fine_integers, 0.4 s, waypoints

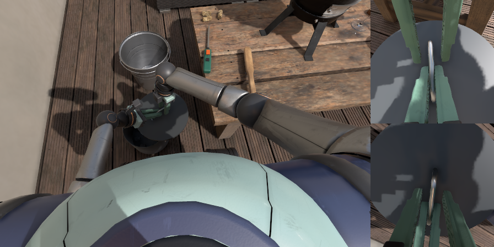R 434 39 338, -2 15 -99, -87 -48 -6, 30. L 421 66 330, 35 -65 -68, -88 -47 0, 7. Camera 96 -8 1005, 36 -5 -93, -14 -99 0
43439,3916,33783,-26011,15272,1475,3047,42059,6573,32954,21915,-13100,9651,747

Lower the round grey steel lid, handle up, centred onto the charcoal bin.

48393,-3019,44620,-23378,16924,-1628,3047,42400,12457,29053,22836,-12000,9923,0
